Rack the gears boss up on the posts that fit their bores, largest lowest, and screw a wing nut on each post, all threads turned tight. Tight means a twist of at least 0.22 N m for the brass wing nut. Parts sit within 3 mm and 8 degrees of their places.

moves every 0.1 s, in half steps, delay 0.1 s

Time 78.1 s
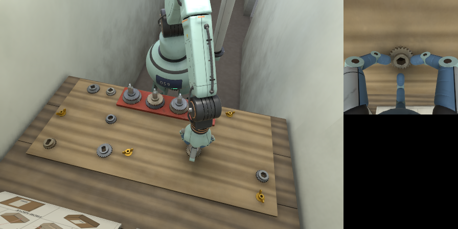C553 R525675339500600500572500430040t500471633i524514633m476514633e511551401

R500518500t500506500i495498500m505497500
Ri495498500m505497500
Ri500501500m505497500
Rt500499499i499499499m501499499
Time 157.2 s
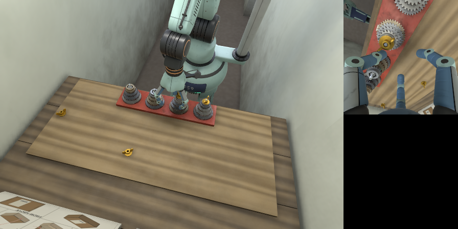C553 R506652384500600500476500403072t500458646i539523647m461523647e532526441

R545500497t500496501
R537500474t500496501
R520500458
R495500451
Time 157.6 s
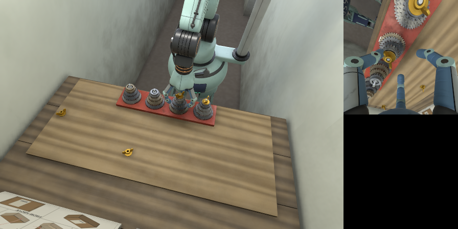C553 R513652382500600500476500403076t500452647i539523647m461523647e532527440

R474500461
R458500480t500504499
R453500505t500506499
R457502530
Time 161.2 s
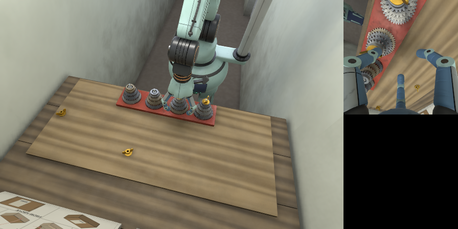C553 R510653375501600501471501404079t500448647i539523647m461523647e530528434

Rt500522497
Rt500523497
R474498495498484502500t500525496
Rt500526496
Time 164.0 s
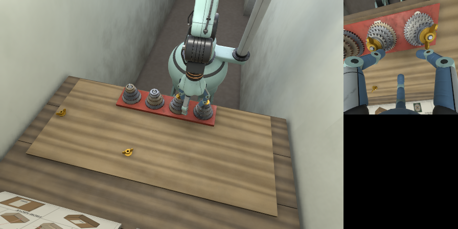C553 R520652377501600500553500415074t500455647i539523647m461523647e532527437

R477500492500538500500
R481500494500530500500i499500500
R488500497500514502500
hold
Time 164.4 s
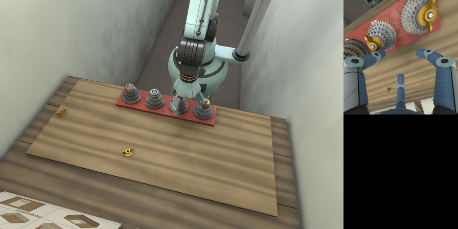C553 R515652375501600500531500405073t500457646i539522647m461523647e531528435

hold
R504500500500498500500t500497501
R510500501500500500500
R506498501500508500500
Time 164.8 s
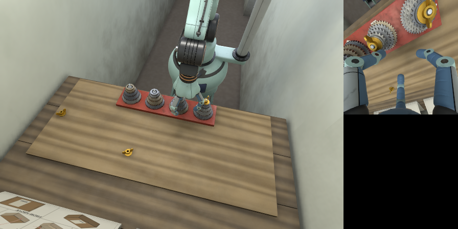C553 R516652375500600500530500405074t500455647i539522647m461523647e531528436

R496498500500516500500t500500499
R482500496500526500500t500501499
R470502495500534500500
R468500497500538500500
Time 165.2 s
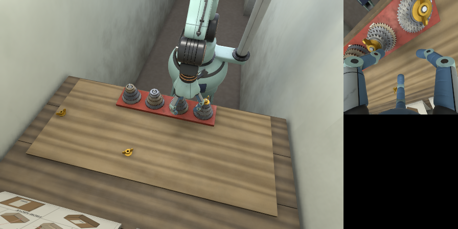C553 R514652375500600500515500401074t500455646i539522647m461523647e530528435

R468500501500536500500
R468500503500534500500t500499501
R467500505500530500500t500498501
R475500505500516500500
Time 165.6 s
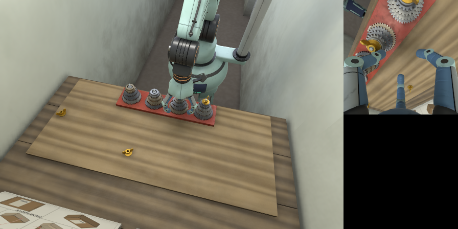C553 R509652374500600500485500401073t500457646i539522647m461523647e530528434

R483500504500502502500t500497500
hold
R488502503
R490500503t500497500
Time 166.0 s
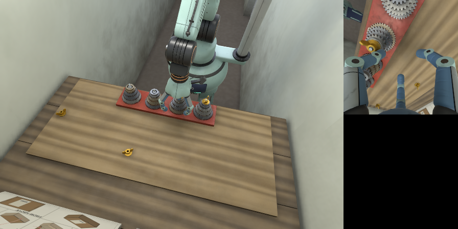C553 R508652374500600500477500403073t500456646i539522647m461523647e530528434

R500500502
R510498499500490500500
R501486492500486500500
R482478480500478500500
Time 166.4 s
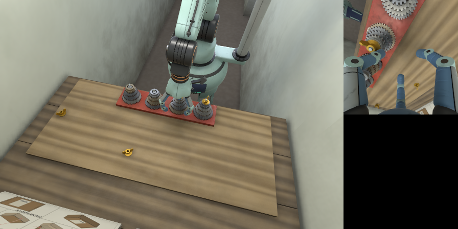C553 R509652374500600500480500402075t500454647i539522647m461523647e530528434

R456494463500460500500
R433514449500442500500t500505497i495497494m505497494
R422526438500426500500t500510492i489494487m510494487
R422532438500418500500t500512489i489494487m511494487
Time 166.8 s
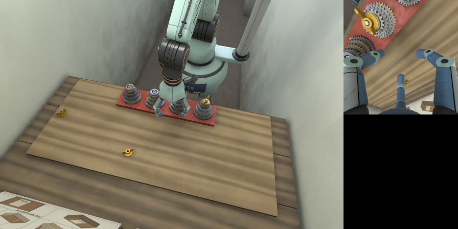C553 R498652365500600500514500401068t500456645i536520644m464521644e524532424

R422532440500414502500t500512492i497499500m503498500
R424532442498414502500t500512495i489493496m512493496
R422532440498412502500t500499500i499499497m502499497
R420534437500414502500t500496499i500500495m500500495
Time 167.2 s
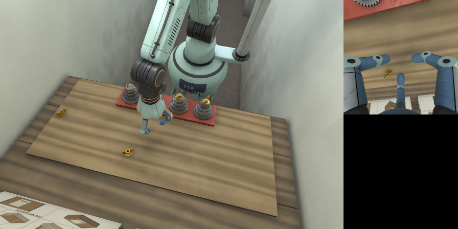C553 R481659353501600500570500429040t500472635i525514636m476514636e514542410

R418536435500418502500t500497497i504502498m496502498
R424536440498430502500t500501498
R444536456498452502500t500502498
R465534472498472502500
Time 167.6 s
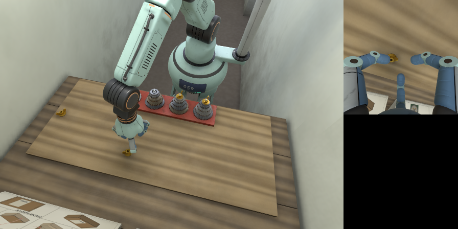C553 R464667340501600501597500477046t500468633i527515633m473515632e504555399

R483522486
hold
hold
hold
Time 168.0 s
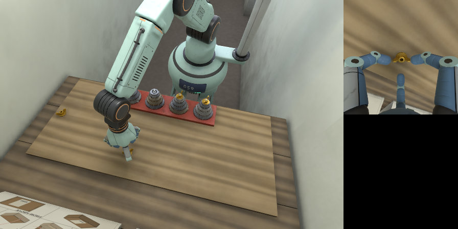C553 R461671338500600500599500485045t500469633i527515633m473515632e502558397

R502516496500498500500
R503532492t500503500i496498500m504498500
R503542494500498500500
R500544498i496498500m504498500
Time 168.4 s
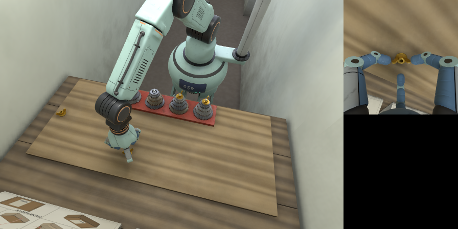C553 R462676337500600500599500486040t500471633i525514633m476514632e501561395

R500530500t500506500i496498500m504497500
Ri496498500m504497500
Ri496498500m504497500
Rt500503500i496498500m504498500
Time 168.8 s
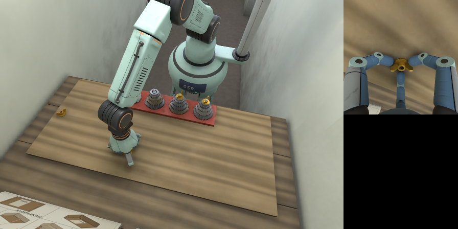C553 R462680337500600500599500486030t500477633i521512632m480511632e501563394

Rt500503500i496498500m504498500
Rt500503500i496498500m504498500
Rt500503500i500500501m502499500
Rt500504500i500501500m500501500
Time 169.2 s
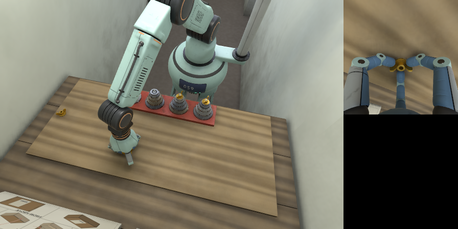C553 R462680337500600500599500486025t500479633i518510633m483510633e501562394

Rt500501499i497498498m504498498
Rt500502498i494497497m506497497
R500498502t500502498m506496497
R503482508500502500500
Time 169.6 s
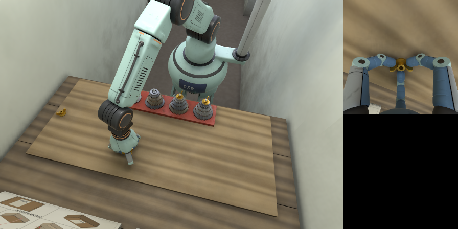C553 R462680337500600500599500486024t500480633i518510632m483509633e501562394

R508462521500506500500i494497497
R519450552500516500500t500504498i493497497m507497497
R530446582500526500500i492496496m507496496
R538446598500536500500t500505497m508496495
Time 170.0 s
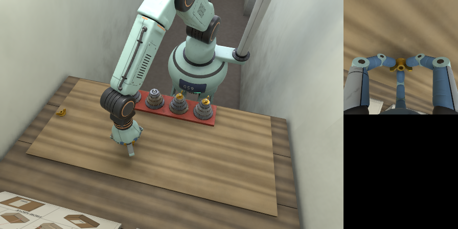C553 R467668350500600499596500472024t500480633i518510633m483509633e505551403

R540450603502542500500i491495494m509496494
R539450605502546498500t500506496i490495494m510495494
R540450603502548498500
R539452605502548498500t500507496i488494493m511494493
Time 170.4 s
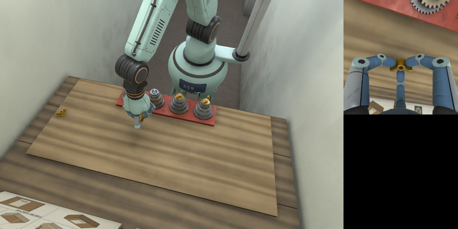C553 R475657372500600500581500441024t500480633i518510633m483509633e515536420

R539454605502546498500
R540462603500542498500t500508495i487493492m513494491
R538472596502536500500
R530484578502528500500t500509494i486493490m514493490
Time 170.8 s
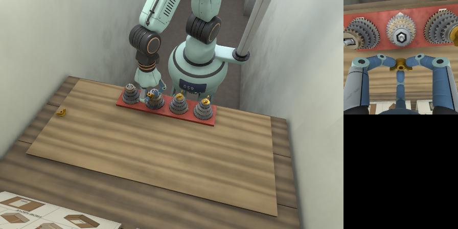C553 R482650391499600499562500422024t500480633i518510633m483509633e527527437

R521494552502518498500
R509500527t500510494i485492490m515492490
hold
hold
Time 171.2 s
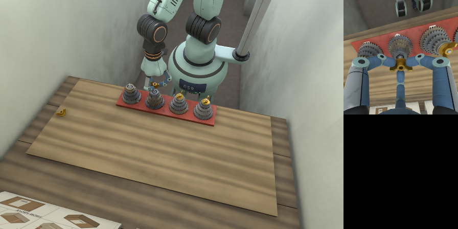C553 R485650398500600500556500417024t500480633i518510633m483509633e531526442

hold
R496510498
R492520495
R494520495
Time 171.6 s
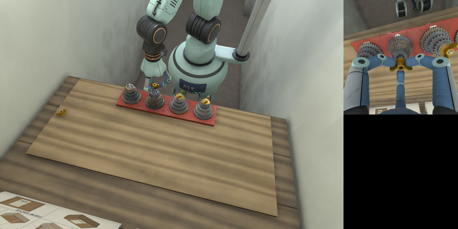C553 R484652397500600500556500417024t500480633i518510633m483509633e529527440

R500514498
R504506500
R504502502
R500500502
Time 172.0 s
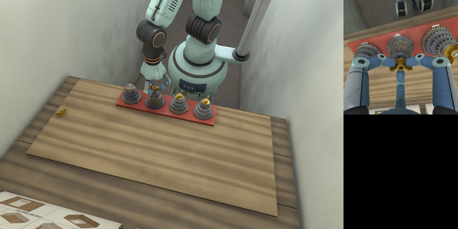C553 R485654397500600500556500417024t500480633i518510633m483509633e528527439

R498502504
R498502502
R498502500
R500504500
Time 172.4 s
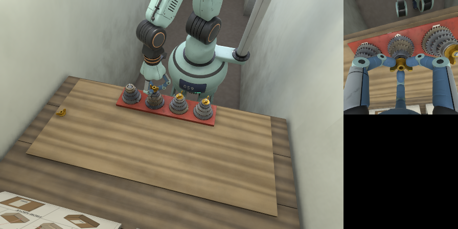C553 R484654397500600500556500417024t500480633i518510633m483509633e528527439

R502508500
R502510500
R500510500
R500506500
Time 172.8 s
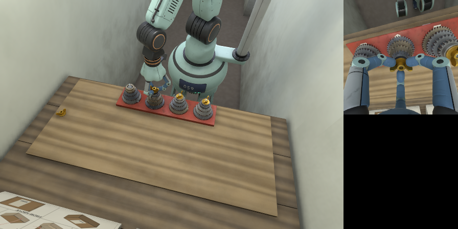C553 R484656397500600500556500417024t500480633i518510633m483509633e527528437

hold
hold
R500502500500546500500
R500502500500594500500
R500502500500612500500
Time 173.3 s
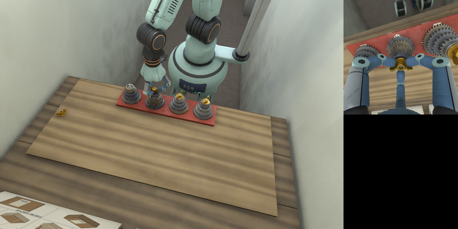C553 R484656397500600500526500403024t500480633i518510633m484510633e527527437

R500502500500606500500
R500502498500566500500
hold
R500502498500506500500
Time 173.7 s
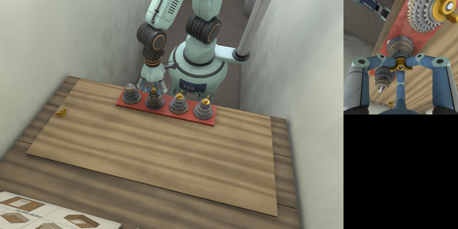C553 R484656398500600500476500403024t500480633i518510633m483509633e527528437

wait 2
Rt500507496i488495492m511494493
R500500498t500503499i495498498m504498498
R500496498t500499500i501500500m499500500
R498492498t500497500i503502500m497502500
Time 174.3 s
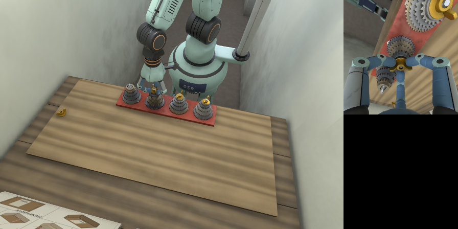C553 R484656397500600500475500403024t500479633i518509633m483509633e527527438

R497486494t500494500i505503500m495503500
R497482490t500486502i515510505m485509505
R499482486t500479510i524515513m482510512
R502486482t500479513i519512513m485509512
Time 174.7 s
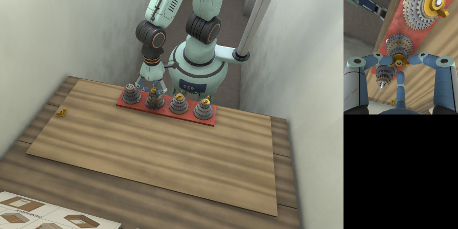C553 R484652395500600500475500403062t500462640i537521642m468518641e528527439

R506492477t500488510i508506508m490506508
R509496473t500497504i499500502
R513498471
R513500469
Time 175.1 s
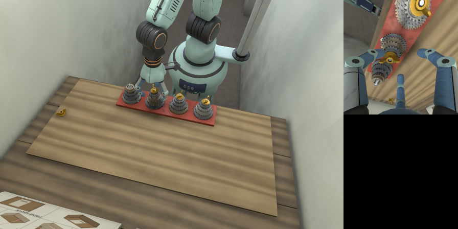C553 R486651390500600501475500403075t500455647i540523647m461522646e528527437

R502500462i499499500
R484500458
R467502470
R455500487
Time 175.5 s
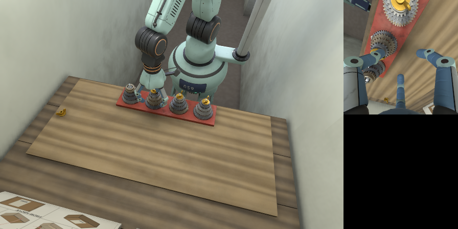C553 R482651382500600501475501403075t500453646i539523647m461522646e524529432

R455500511t500502500
R464500532t500502500
R489502547
R513502548
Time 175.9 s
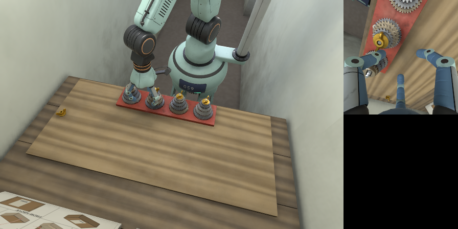C553 R477651388500600500475500403072t500458646i539523647m461522646e523529433

R535502532
R545500513t500497501
R544500486t500496501
R534500467
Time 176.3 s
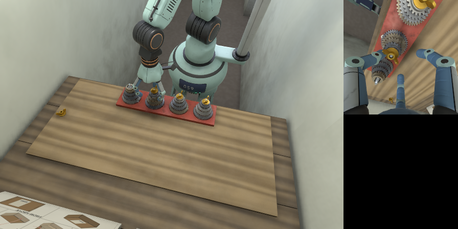C553 R485652390499600500476500403075t500454647i539523647m461522646e527528437

R509500455
R485500452
R465500468
R453500489t500505499
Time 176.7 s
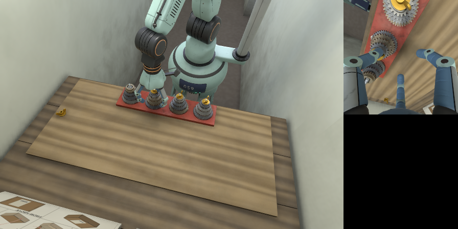C553 R484652382500600501475501403077t500451647i539523647m461522646e524529432

R452500515t500505499
R466502537
R491502547
R515502546500498500500
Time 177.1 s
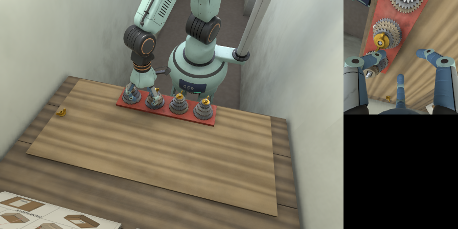C553 R477652388500600500475500403072t500458646i539523647m461522646e523529433

R535500530t500497501
R545500509t500496501
R544500484
R532500465t500497500
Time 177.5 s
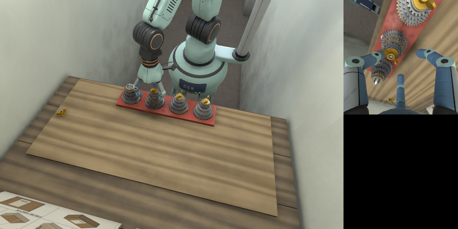C553 R485652390500600500476500403074t500454647i539522647m461522646e527528437

R507500454
R483500454
R463502470t500503500
R451500491t500505500
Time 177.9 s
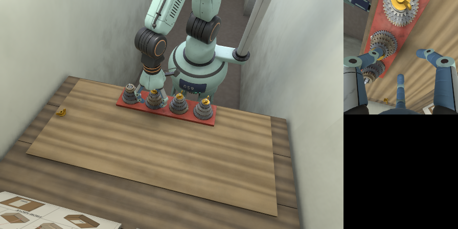C553 R483652382501600501475501403077t500451647i539522647m461522646e524530432

R452500517t500505500
R466502539
R497502546500492502500
R526500543500484502500
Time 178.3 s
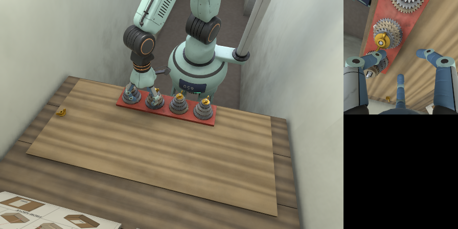C553 R477652388500600500477500403072t500458646i539522647m461522646e523529433

R545500527500482500500t500497500
R554502506500482500500t500496500
R548502481500482500500t500496500
R534500461500482500500t500497500
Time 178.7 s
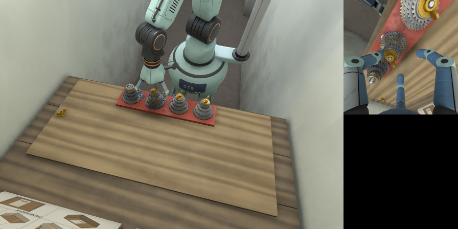C553 R487652390499600500491500400075t500454647i539522647m461522646e528527437

R509500453500482498500
R486500456500484498500t500502500
R469500473500484500500t500504500
R456500493498482500500t500505500
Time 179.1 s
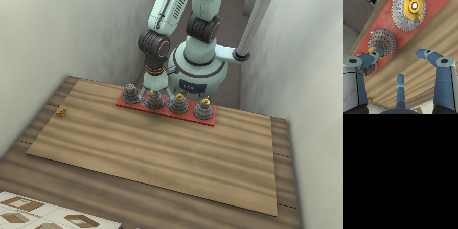C553 R486652382500600501503501400075t500453647i539522647m461522646e525529432

R460502520498480500500t500503500
R478500540500480500500
R505500549500482502500
R527502545500482502500
